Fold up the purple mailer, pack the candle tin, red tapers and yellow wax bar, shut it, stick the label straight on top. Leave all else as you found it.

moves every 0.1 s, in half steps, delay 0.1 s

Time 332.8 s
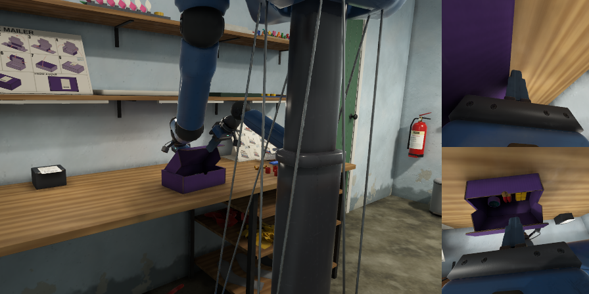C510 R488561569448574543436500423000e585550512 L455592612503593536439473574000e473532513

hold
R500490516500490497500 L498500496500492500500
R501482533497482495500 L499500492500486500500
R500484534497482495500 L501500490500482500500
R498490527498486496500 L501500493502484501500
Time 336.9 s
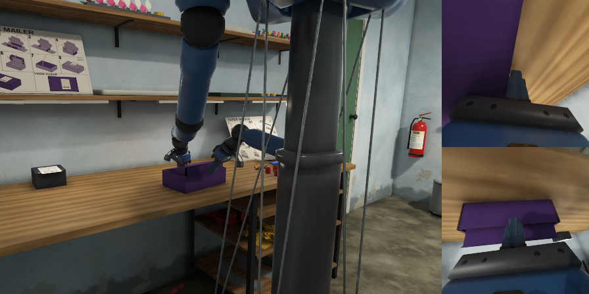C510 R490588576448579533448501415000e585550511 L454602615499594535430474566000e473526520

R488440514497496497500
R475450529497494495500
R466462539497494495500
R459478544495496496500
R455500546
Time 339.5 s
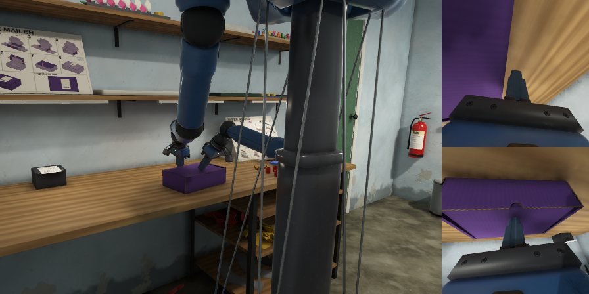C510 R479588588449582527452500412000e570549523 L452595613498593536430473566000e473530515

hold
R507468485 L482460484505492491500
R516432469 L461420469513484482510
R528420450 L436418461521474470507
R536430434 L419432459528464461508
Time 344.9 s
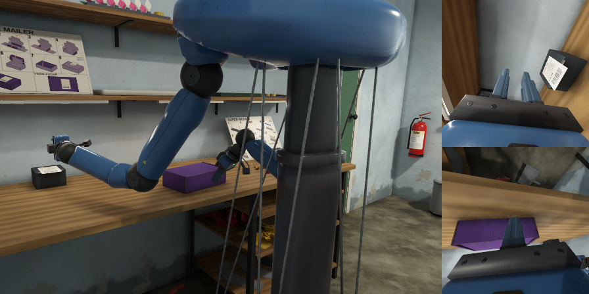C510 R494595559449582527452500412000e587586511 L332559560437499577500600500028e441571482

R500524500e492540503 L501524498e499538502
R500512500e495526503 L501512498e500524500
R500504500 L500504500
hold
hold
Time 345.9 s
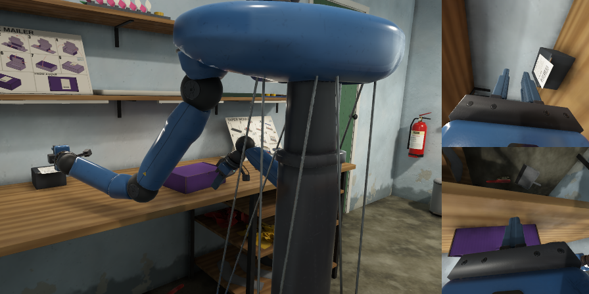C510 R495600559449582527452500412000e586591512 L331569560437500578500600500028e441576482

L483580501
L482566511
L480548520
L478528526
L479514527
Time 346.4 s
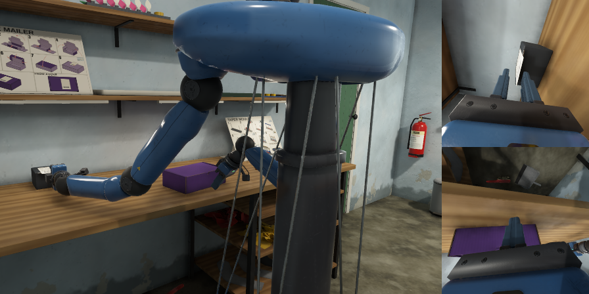C510 R494600559449582527452500412000e586591512 L326587563437500578500600500028e435571484

L481506526
L483502522498502499472
L490498515
L495500506500500500500
hold
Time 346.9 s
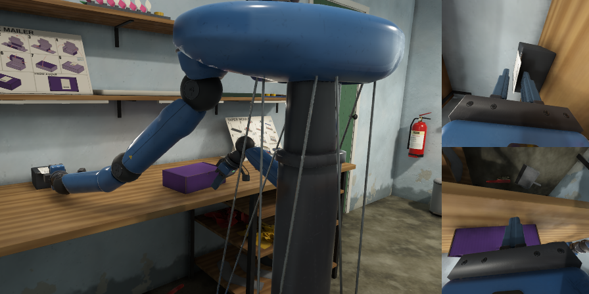C510 R494600559449582527452500412000e586591512 L322588568438501579501600500028e427562489

hold
hold
hold
hold
hold
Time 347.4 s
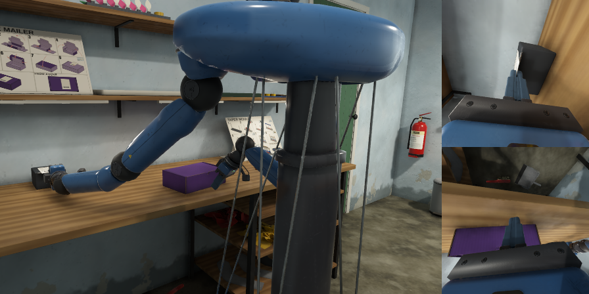C510 R495600559449582527452500412000e586591512 L322588568438500578500600500000e426561490

hold
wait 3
L501498498
hold
hold
R477482499496502499500 L516482490
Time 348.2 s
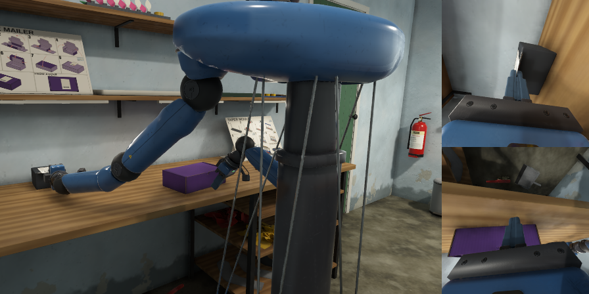C510 R494600559449582527452500412000e586591512 L322588568438500578500600500000e426562490

R453466499490504499500 L530462481
R445462500489506501500 L532454475
R438458499487506499500 L542454479498498499500
R423448497484506500500 L571464482498496499500
R411440499480506501500 L594470483498496499500
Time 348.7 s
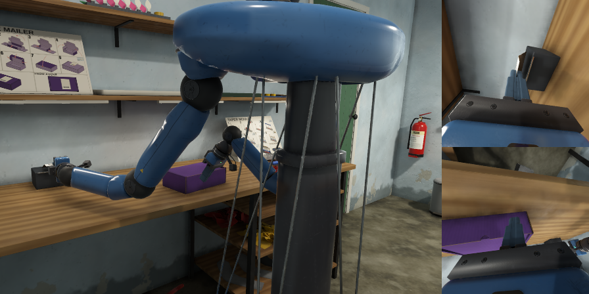C510 R480590559451585521448491415000e569590520 L331578563437502578501600498000e438573484

R402436500480508501500 L608472485497496497500
R397438506480508501500 L617474487497494497500
R392452518480506501500 L621478488497494497500
R390464529482506500500 L620478490497496497500
R388474538483508501500 L620480490497496497500
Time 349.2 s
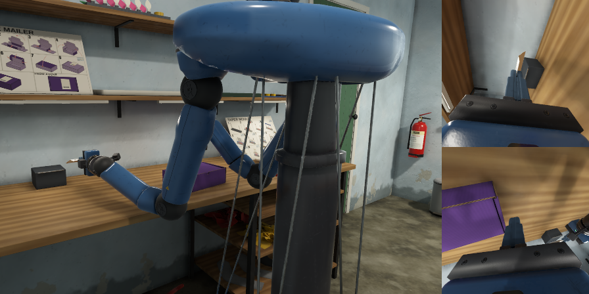C510 R452575562452587508443476422000e538579532 L362572559433506574504600495000e464587475

R385478544483508501500 L620480490497496497500
R387480545483506501500 L620480490497496495500
R390480545485506503500 L617480490497494495500
R399482540486506504500 L606482491497496497500
R410484536487506502500 L594484492497496497500
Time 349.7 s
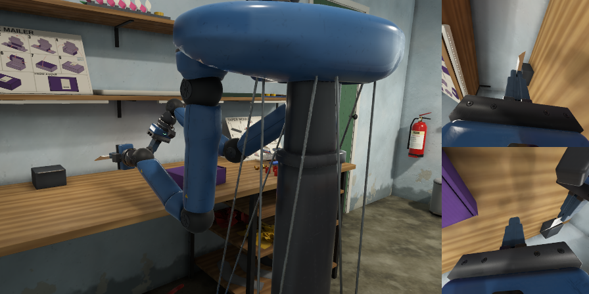C510 R418569574452588496438463431000e512552546 L397566555429511570508599492000e487591460

R433488529492504501500 L572490496
R466494515496502502500 L537496500
R492502506
hold
hold
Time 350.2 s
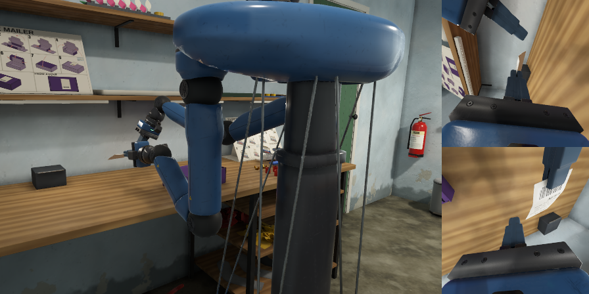C510 R409567578452587493436460434000e507540549 L406564555428512569509599491000e491591456

hold
hold
R502502501
hold
hold
hold
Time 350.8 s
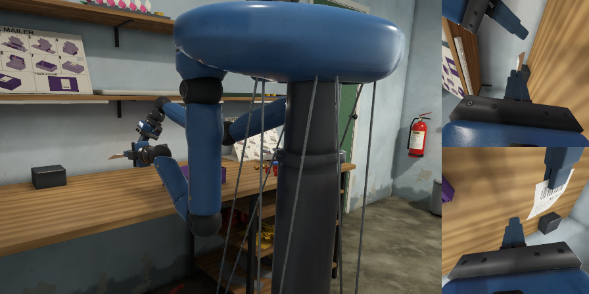C510 R410567578451587493436460434000e507541549 L406564555428512569509599491000e491591456

R501500498 B500498500
B499490500
B498478500
B497466501
B496457501
B495449501
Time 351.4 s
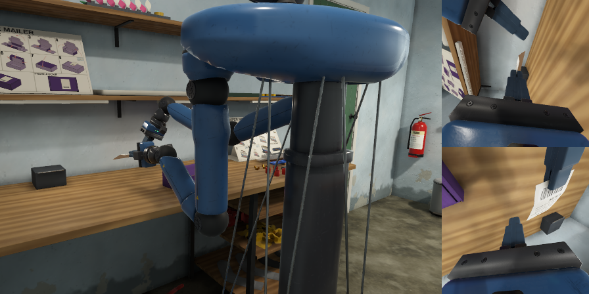C510 R416568581452587494436460434000e514541553 L413565558429513569510599492000e498591459

B495443501
B495440501
B495441501
B495443501
B496446501
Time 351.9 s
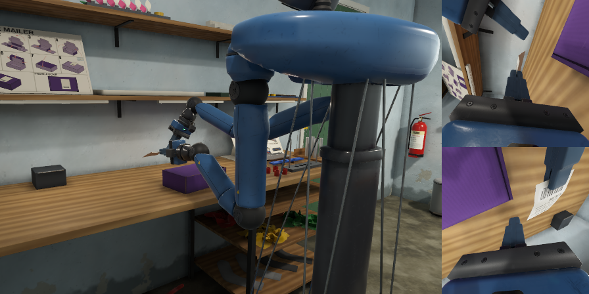C510 R448568596451587493437459434000e548541569 L445564572428512568509599491000e532591475

B496452501
B496461500
B497472500
B499483500
hold
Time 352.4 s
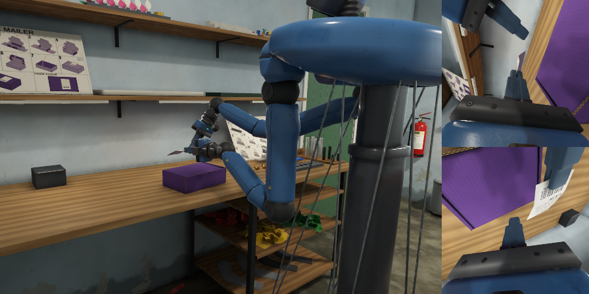C510 R468567605451587493437459434000e565541576 L465564581428512568509599491000e549591483

hold
hold
hold
hold
hold
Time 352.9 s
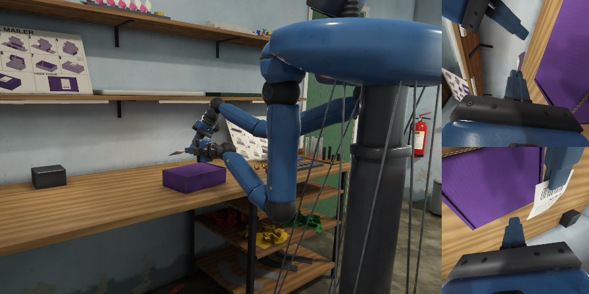C510 R468568605452587493437460434000e566541577 L464564581428513568509599492000e550591483

hold
L498500499
hold
hold
R500498497 L534518516
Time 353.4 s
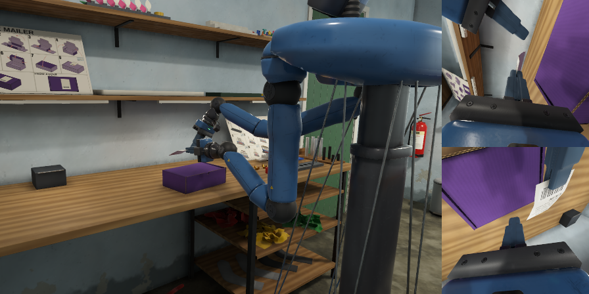C510 R468568605451587493437460434000e566541577 L465564582428513568509599492000e550591483

R500496497 L567536535
R500496497 L576542540
R498496496 L567538535
R498498496 L541524523
L516510509500500500500
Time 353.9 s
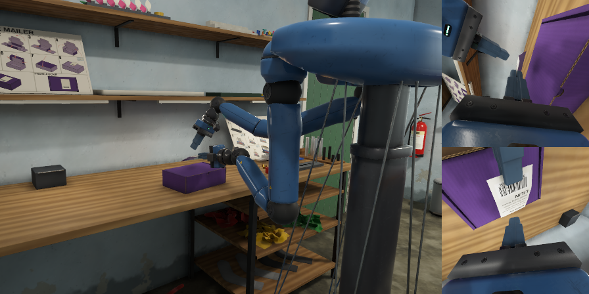C510 R468567604451587493437460434000e566541577 L480573589428512568509599492000e550591479

hold
hold
L500500500
hold
hold
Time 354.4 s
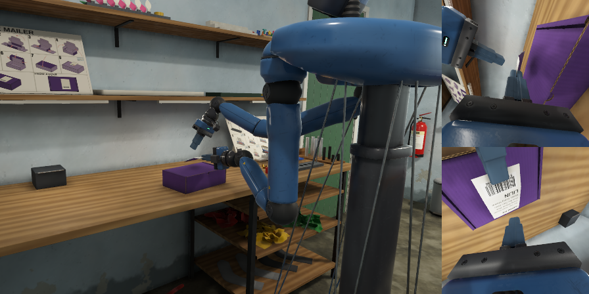C510 R468567604451587493437460434000e565541576 L482574591428512568509599492000e550591479

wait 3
R501498498
hold
R498498499
hold
R500498500
